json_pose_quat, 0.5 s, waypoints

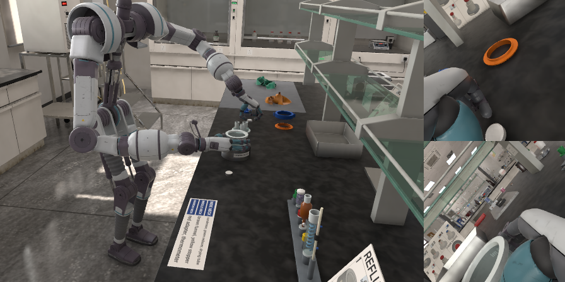R 661 -4 886, 34 93 -12, 94 -34 -1, 109, tips 22 -9 153, 30 120 155, 6 121 155. L 571 513 809, 0 0 -100, -94 -34 0, 26, tips 24 -26 133, 25 -90 135, 8 -54 93. Base. Camera 1139 -1455 1512, -36 85 -39, 92 40 3
{"right": {"position": [0.661, -0.004, 0.886], "rotation": [0.383, -0.616, -0.427, -0.541], "gripper": 0.109, "thumb": [0.022, -0.009, 0.153], "index": [0.030, 0.120, 0.155], "middle": [0.006, 0.121, 0.155]}, "left": {"position": [0.571, 0.513, 0.809], "rotation": [0.001, 0.818, -0.575, 0.000], "gripper": 0.026, "thumb": [0.024, -0.026, 0.133], "index": [0.025, -0.090, 0.135], "middle": [0.008, -0.054, 0.093]}, "base": [0.000, 0.000, 0.000]}

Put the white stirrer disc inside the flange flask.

{"right": {"position": [0.655, -0.019, 0.890], "gripper": 0.119, "thumb": [0.022, -0.013, 0.152], "index": [0.030, 0.129, 0.154], "middle": [0.006, 0.131, 0.155]}, "left": {"rotation": [0.000, 0.818, -0.575, 0.001], "thumb": [0.025, -0.026, 0.133], "index": [0.025, -0.090, 0.136]}}
